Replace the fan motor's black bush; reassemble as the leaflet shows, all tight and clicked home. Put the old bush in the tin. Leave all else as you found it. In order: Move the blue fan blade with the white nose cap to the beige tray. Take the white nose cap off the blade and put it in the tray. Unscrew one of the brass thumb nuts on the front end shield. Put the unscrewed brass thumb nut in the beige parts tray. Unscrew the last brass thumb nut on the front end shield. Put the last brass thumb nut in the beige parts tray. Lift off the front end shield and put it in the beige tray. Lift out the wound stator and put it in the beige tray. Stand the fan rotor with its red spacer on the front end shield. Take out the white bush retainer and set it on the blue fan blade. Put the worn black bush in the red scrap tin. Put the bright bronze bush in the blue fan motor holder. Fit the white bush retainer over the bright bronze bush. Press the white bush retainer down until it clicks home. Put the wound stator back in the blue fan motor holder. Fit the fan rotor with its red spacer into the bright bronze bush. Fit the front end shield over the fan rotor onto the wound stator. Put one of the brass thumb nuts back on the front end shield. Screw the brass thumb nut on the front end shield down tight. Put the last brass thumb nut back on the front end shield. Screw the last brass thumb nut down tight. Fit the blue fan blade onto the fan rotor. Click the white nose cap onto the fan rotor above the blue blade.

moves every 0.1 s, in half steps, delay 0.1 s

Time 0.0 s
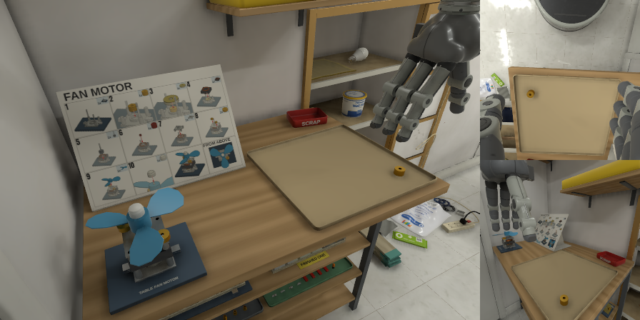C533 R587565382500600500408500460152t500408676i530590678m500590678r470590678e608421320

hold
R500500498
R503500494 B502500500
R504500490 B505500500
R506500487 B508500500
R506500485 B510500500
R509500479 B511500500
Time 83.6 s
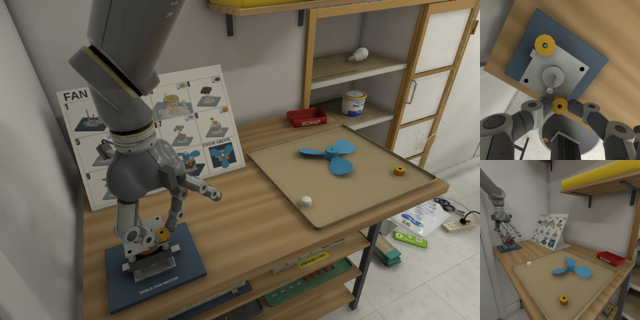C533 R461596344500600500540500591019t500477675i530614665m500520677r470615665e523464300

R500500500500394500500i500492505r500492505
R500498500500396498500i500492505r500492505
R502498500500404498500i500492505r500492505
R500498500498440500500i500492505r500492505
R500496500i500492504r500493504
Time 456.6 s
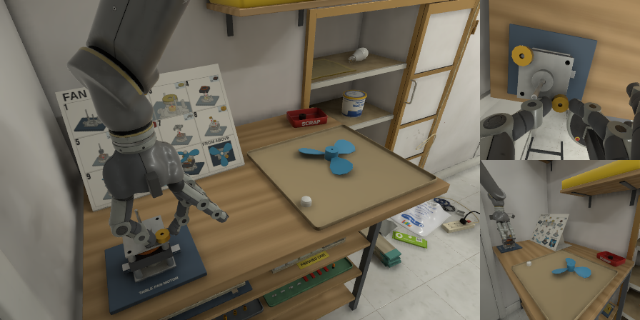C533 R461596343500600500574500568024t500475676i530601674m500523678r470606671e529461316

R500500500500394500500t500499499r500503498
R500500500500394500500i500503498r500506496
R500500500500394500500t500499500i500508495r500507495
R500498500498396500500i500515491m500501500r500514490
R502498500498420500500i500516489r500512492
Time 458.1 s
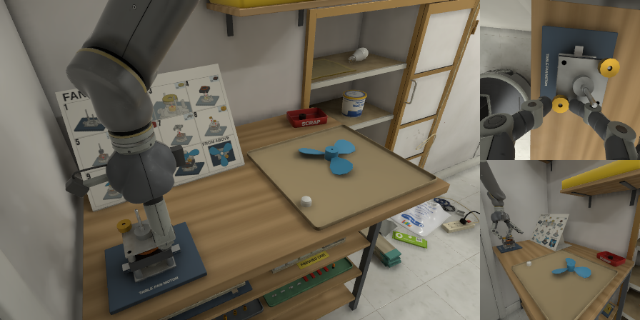C533 R461596343500600500458500591023t500477676i530624657m500522678r470625657e532461325

R500500500500598500500t500514494i500493506m500478491r500491508
R500500500500606500500t500513495i500492506r500491507e490498472
R500498500500606500500i500492506r500492506
R500498500500604500500i500492506r500492506
R500500498502604500500i500492505r500492505
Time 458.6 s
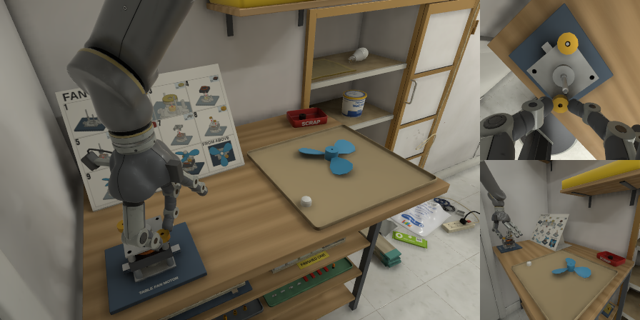C533 R461596344500600499549500587019t500478675i530614665m500521677r470614666e529461317

R500500498502606500500i500492505r500492505
R500498500500582500500i500492505
R500498500500536500500i500492505r500493504
Ri500492505r500494503
R500498498500500500500i500493504r500494503
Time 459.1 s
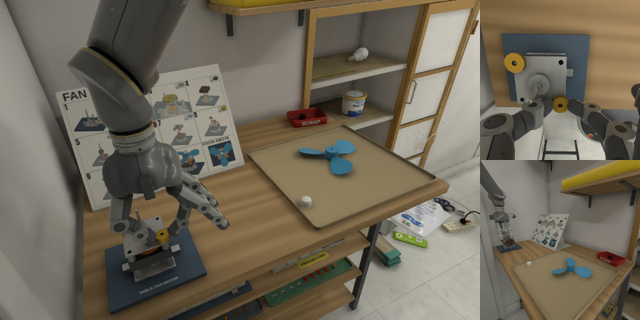C533 R461596344500600500593500537019t500478675i530603673m500521677r470603672e527461311

hold
Rr500496502
Rt500506498i500500499m500489497r500499501
R500498498500498500500t500501500i500502499m500499500r500501499
R500500498500472500500t500498500i500502499m500501500
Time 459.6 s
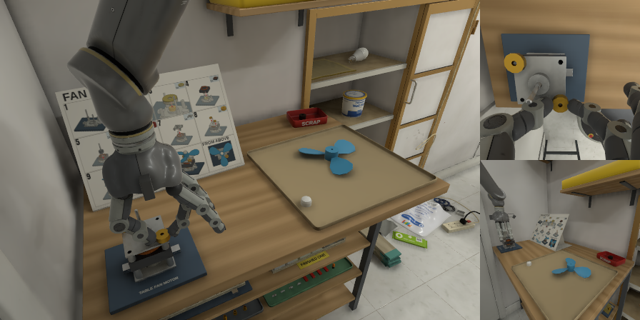C533 R460596343500600500593500538020t500478675i530597675m500522678r470598675e527461311

R500500500500430500500t500497500m500502500
R502500500500402500500t500498500
R500500502500394500500r500501500
R500500502500394500500m500499499e515500543
R500498500500394500500
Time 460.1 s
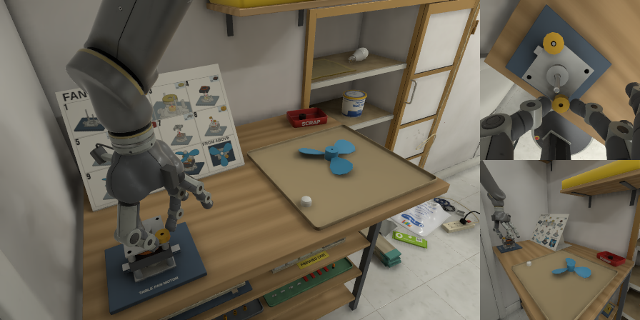C533 R460596343500600500531500595025t500476675i530599675m500524678r470601674e530461319

R502498500500394500500
R502500500498394500500
R500500500498418500500
R500500500500462500500
hold
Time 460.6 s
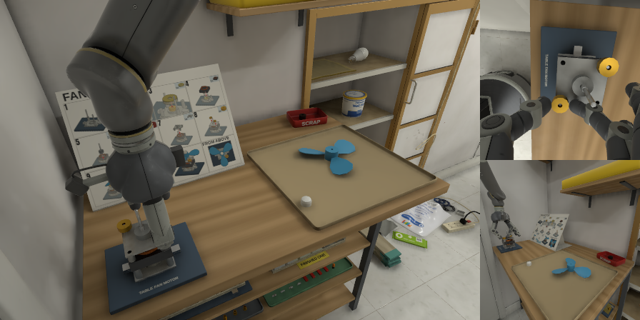C533 R460596343500600500454500589024t500476675i530599675m500523677r470600674e533461327

hold
hold
Rt500504501i500526482m500497501r500524483
R502500500500504500500
Rm500497501
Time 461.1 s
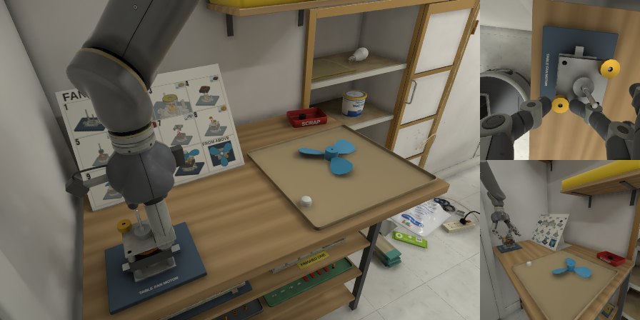C533 R461596343500600500455500590022t500477676i530617663m500523678r470617664e533461326

R500500500500510500500t500502499i500507494m500496499r500507494
R500500502500548500500t500507497i500498502m500488495r500496503
R500500502500586500500t500512494i500493506m500480491r500492506
R500500500500602500500t500513495i500493506m500480492
R502500500500606500500t500514495i500492506m500479492r500492506
